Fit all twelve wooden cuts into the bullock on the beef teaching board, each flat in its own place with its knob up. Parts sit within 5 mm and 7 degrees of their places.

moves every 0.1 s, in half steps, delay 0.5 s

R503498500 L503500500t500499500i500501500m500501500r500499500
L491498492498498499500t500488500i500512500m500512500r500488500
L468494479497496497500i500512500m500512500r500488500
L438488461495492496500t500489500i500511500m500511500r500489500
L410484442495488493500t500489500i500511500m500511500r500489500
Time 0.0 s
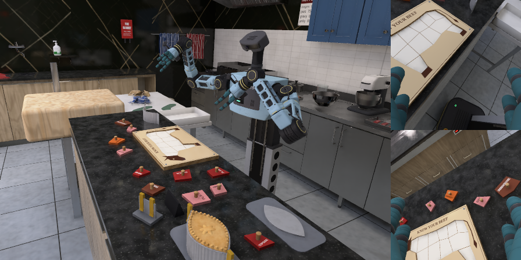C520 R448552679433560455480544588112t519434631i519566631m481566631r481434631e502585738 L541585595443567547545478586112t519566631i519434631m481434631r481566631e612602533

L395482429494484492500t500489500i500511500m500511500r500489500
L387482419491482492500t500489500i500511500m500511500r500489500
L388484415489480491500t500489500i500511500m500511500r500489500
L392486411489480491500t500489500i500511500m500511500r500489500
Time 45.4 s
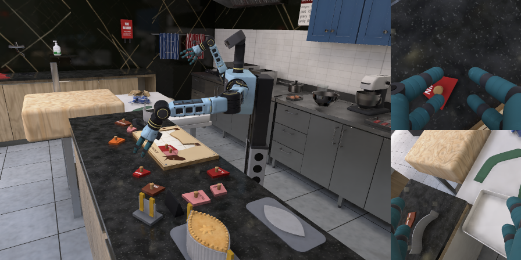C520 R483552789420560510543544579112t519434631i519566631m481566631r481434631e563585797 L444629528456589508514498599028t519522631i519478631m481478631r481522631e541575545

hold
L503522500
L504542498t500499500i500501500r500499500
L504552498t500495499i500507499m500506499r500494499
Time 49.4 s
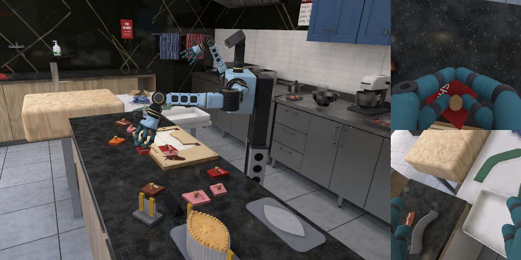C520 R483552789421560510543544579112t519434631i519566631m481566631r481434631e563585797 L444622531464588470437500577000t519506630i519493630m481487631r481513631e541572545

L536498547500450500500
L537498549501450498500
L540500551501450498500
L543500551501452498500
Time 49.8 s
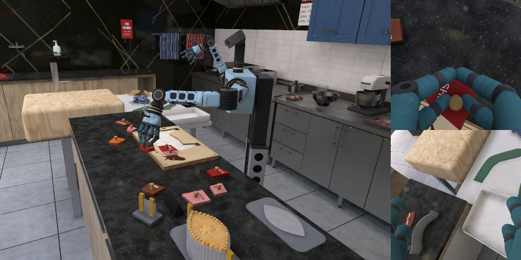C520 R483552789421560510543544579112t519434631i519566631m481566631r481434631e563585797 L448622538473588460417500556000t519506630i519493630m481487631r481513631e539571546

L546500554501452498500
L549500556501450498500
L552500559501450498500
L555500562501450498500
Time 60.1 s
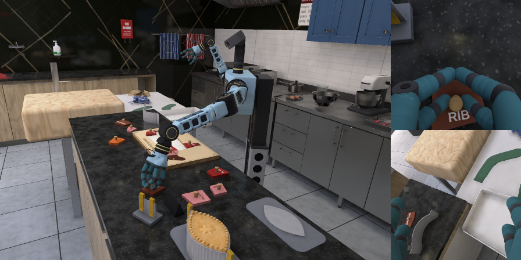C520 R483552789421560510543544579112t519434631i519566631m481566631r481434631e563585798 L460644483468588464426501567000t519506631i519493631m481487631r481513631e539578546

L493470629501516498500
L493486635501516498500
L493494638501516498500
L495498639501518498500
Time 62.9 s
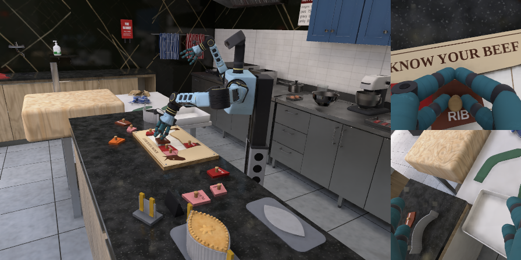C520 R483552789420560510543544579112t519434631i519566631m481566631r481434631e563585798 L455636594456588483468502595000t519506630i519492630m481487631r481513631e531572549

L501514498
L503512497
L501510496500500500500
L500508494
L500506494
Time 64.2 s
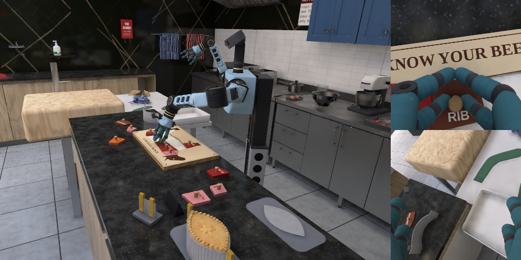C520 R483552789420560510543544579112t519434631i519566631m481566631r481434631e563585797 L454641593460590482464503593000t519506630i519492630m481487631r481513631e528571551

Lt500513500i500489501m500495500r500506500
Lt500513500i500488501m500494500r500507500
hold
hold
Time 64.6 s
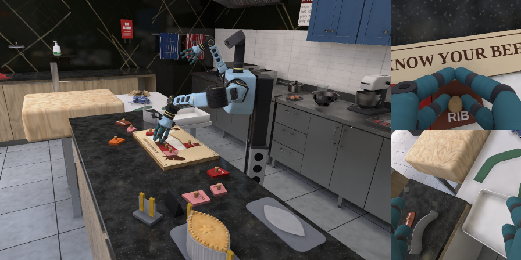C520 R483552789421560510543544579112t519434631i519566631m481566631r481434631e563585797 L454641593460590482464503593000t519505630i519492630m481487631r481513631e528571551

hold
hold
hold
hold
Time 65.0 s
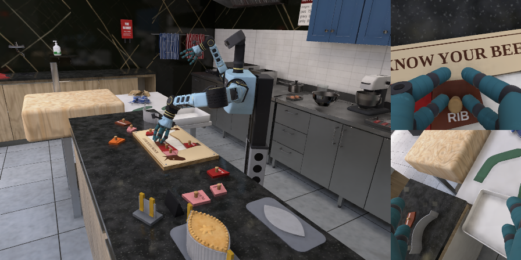C520 R483552789420560510543544579112t519434631i519566631m481566631r481434631e563585797 L454641593460590482464503593015t519516631i519485631m481483631r481517631e528571551

L503474500t500502500i500498500m500498500r500502500
L505448494
L515426468500504500500
L529424437501506498500
L541438405503510500500
L552460383501510498500
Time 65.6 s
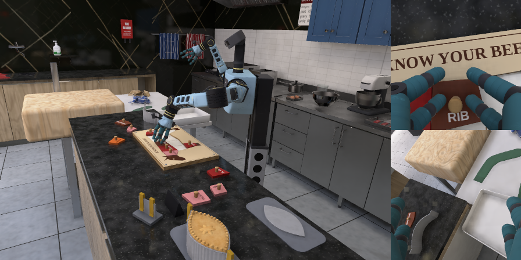C520 R483552789420560510543544579112t519434631i519566631m481566631r481434631e563585797 L454641593460590482464503593024t519520631i519480631m481480631r481520631e528571551

L557480372500512500500
L558492367500512500500e621560489
L557496369500512500500e609562500
L557498369500512500500
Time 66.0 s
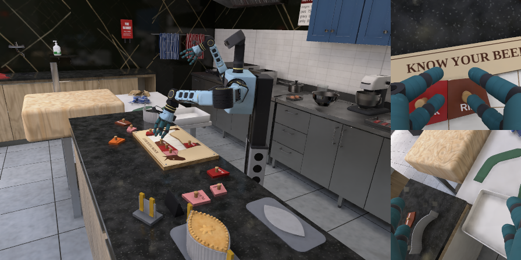C520 R483552789421560510543544579112t519434631i519566631m481566631r481434631e563585797 L456631589460590483466503594027t519521631i519478631m481479631r481522631e535571548

L558498370500512500500
L560500369500512500500
L560500369500510500500e558532516
L560498369498510499500e543526514
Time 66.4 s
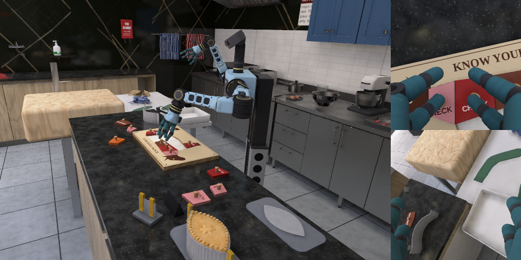C520 R483552789420560510543544579112t519434631i519566631m481566631r481434631e563585797 L465626566459590487474501596027t519522631i519478631m481478631r481522631e556579543

L558498370498510499500e532520512
L557498369500512500500e517512507
L557498369500512500500e507506504
L557498372500512500500e496502499
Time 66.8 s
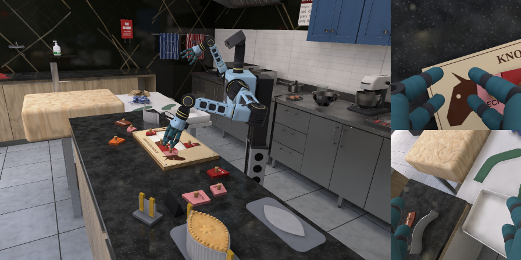C520 R483552789421560510543544579112t519434631i519566631m481566631r481434631e563585798 L474626544458590491481501598027t519522631i519478631m481478631r481522631e572588544

L552498383498510499500
L546498396498508499500
L536498420498506499500
L525496442498504499500
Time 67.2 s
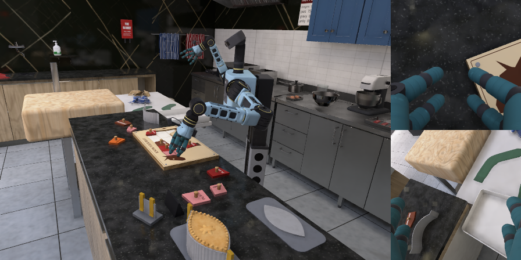C520 R483552789420560510543544579112t519434631i519566631m481566631r481434631e563585798 L484626521458590495488500599027t519522631i519478631m481478631r481522631e578591546

L515498468
hold
L503498497
hold
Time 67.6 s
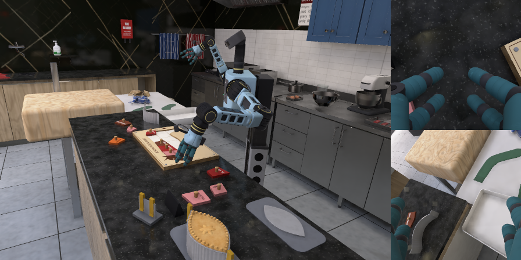C520 R483552789420560510543544579112t519434631i519566631m481566631r481434631e563585798 L491626504457590498494499600027t519522631i519478631m481478631r481522631e577591546

hold
hold
B499502501
B497508503
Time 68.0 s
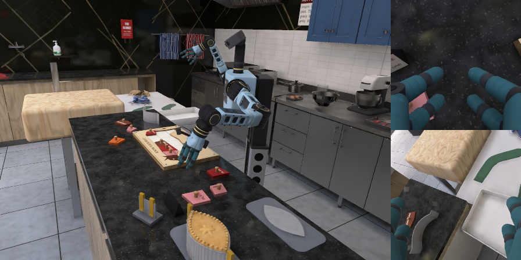C520 R483552789420560510543544579112t519434631i519566631m481566631r481434631e563585798 L494625496458591499495499600027t519522631i519478631m481478631r481522631e575589545

B493517507
B490526510
B486535514
B483542517
B480549520
B478554522
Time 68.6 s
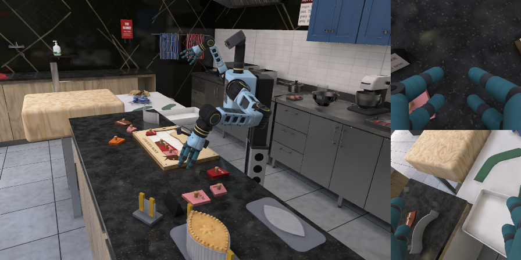C520 R483552788421560510543544579112t519434631i519566631m481566631r481434631e563585796 L495625495458591498495500600027t519522631i519478631m481478631r481522631e576589544

B476559523
B474562525
B473564526
B473565526
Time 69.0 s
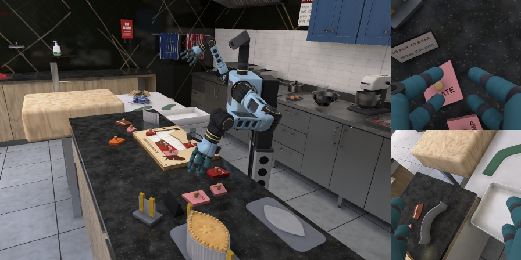C520 R484552773420560507540544580112t519434631i519566631m481566631r481434631e563585782 L505625481458591496492500600027t519522631i519478631m481478631r481522631e586589530

B474564525
B474562525
B476558524
B478553522
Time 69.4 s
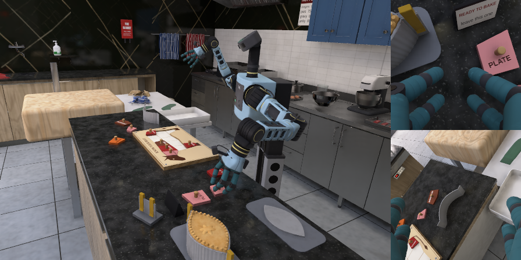C520 R487552739420560502534544583112t519434631i519566631m481566631r481434631e565585756 L529625449459591493484500599027t519522631i519478631m481478631r481522631e605589507

B481547519
B483541516
B487533513
B490524510
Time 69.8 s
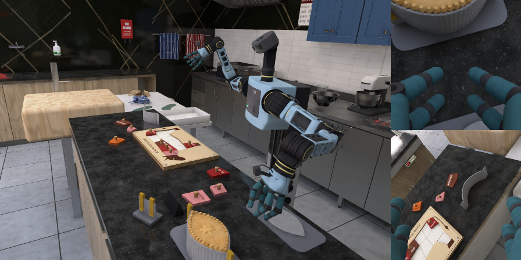C520 R493552704420560496528543586112t519434631i519566631m481566631r481434631e570585728 L557626419459591491477500597027t519522631i519478631m481478631r481522631e628589482

B494515506
B497507503
hold
hold
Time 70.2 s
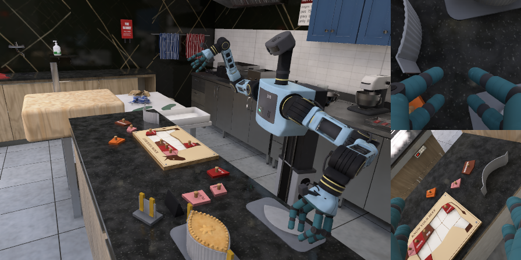C520 R500551679420560491523544587112t519434631i519566631m481566631r481434631e574585707 L580626397460591488472500596027t519522631i519478631m481478631r481522631e647589465

hold
hold
hold
hold
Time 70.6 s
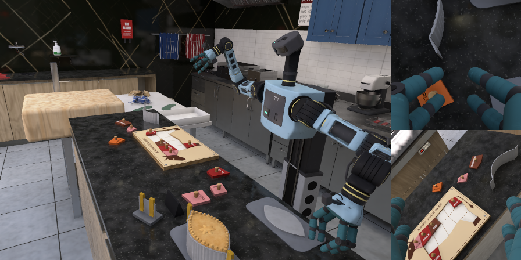C520 R502551670420560490521544587112t519434631i519566631m481566631r481434631e576585699 L588626390460591488470500595027t519522631i519478631m481478631r481522631e654589459

hold
hold
L509512489
L517528475
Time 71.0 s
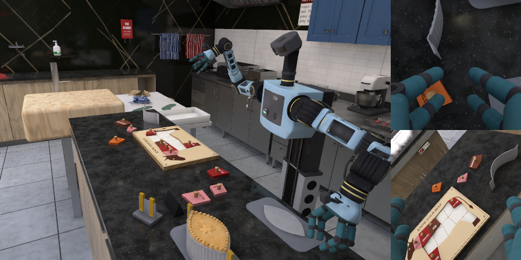C520 R502552671421560489521544587112t519434631i519566631m481566631r481434631e576585700 L588625391460591487470500595027t519522631i519478631m481478631r481522631e653589459

L524544460
L527550454
L526544459
L522534469
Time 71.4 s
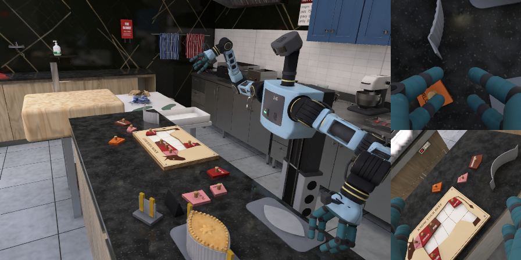C520 R502552670420560489521544587112t519434631i519566631m481566631r481434631e576585700 L588625390460591487470500595027t519522631i519478631m481478631r481522631e653589459

L513518482
hold
hold
hold
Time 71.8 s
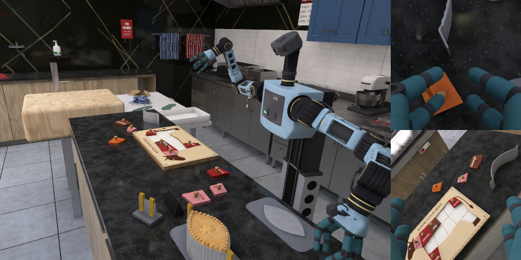C520 R502552670420560489521544587112t519434631i519566631m481566631r481434631e576585700 L591632385460591488470499595027t519522631i519478631m481478631r481522631e651588457

L502516501497500500500
L503532500i500502500m500501500r500499500
L503540500t500497499i500507498m500506498r500494499
L503538500t500496500i500505500m500505500r500496500e499512504
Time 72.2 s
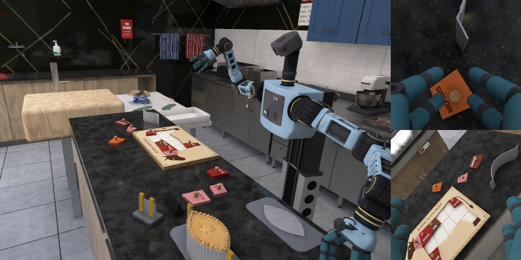C520 R502552670420560489521544587112t519434631i519566631m481566631r481434631e576585700 L594636380460591488470499595027t519522631i519478631m481478631r481522631e649587456

L502528501i500505500m500505500r500496500
L502518501t500497501i500504501m500503501r500496501
Lt500496500i500504500m500504500
L502502501t500496500i500505500m500505500r500496500
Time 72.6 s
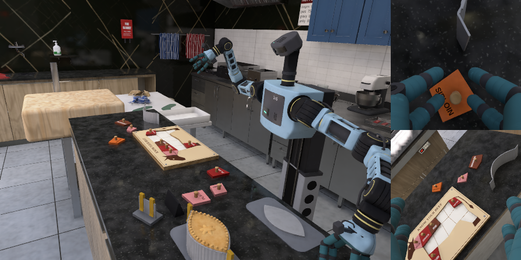C520 R502552670421560489521544587112t519434631i519566631m481566631r481434631e576585700 L594639380460591487470501595027t519521631i519479631m481479631r481521631e649588456

Lt500495500i500505500m500505500r500495500
Lt500496500i500505500m500505500r500494500
Lt500495500i500505500m500499500r500499500
Lt500495500i500505500r500500499
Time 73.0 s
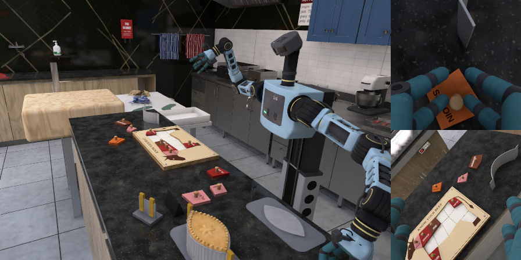C520 R502552670420560489521544587112t519434631i519566631m481566631r481434631e576585700 L594644380460591487470501595016t519517631i519485631m481484631r481516631e648589457

Lt500495500i500505500m500500499
Lt500495500
Lt500499499i500503498m500505498r500495498
Lt500498498i500505497m500506498r500493498
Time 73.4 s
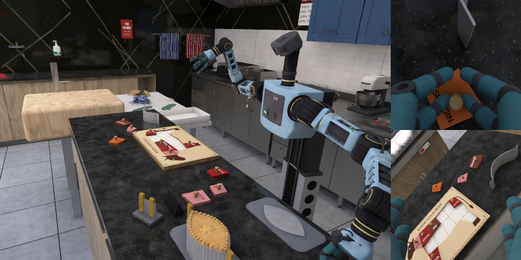C520 R502552670420560489521544587112t519434631i519566631m481566631r481434631e576585700 L594644380460591487470501595005t519512631i519490631m481487632r481514632e648589456

Lm500506498
Lt500498499
L502484501
L502460501
L500428506500496500500
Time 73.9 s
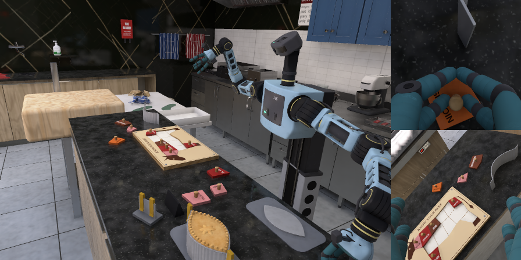C520 R502552670421560489521544587112t519434631i519566631m481566631r481434631e576585700 L594645380460591487470501595000t519507631i519494631m481487631r481514631e648589456

L496396510500490500500
L485390529500484500500
L468408557500482500500e528506514
L452440588500482500500e537518522
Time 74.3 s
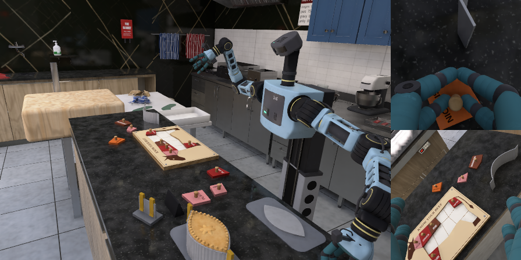C520 R502552670421560489521544587112t519434631i519566631m481566631r481434631e576585700 L594643380460591487470501595000t519508631i519495631m481487631r481513631e648589456

L440470607500482500500e538522526
L434488618502482501500e534520525
L430498622502482501500e525514520
L429500624502482501500e518508513
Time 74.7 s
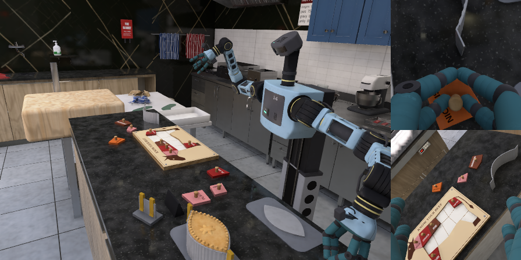C520 R502552670420560490521544587112t519434631i519566631m481566631r481434631e576585700 L592628382461591484464501593000t519508631i519495631m481487631r481513631e651587457

L429500624502482501500e505502504
L429502624503482503500e497498497
L429502624503484503500e484490488
L430502622503484503500e476484482
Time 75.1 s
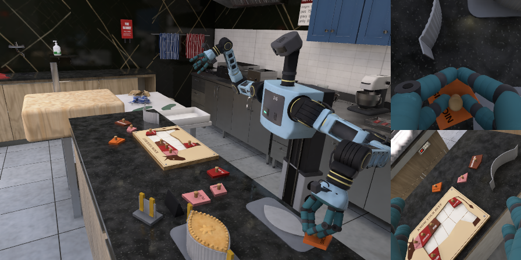C520 R502552670421560490521544587112t519434631i519566631m481566631r481434631e576584700 L582622400463590479454502589000t519508631i519495631m481487631r481513631e657590461

L431502623503484500500e463476473
L431500623503482500500e450472466
L430500622502482501500e432468462
L430500622502482501500
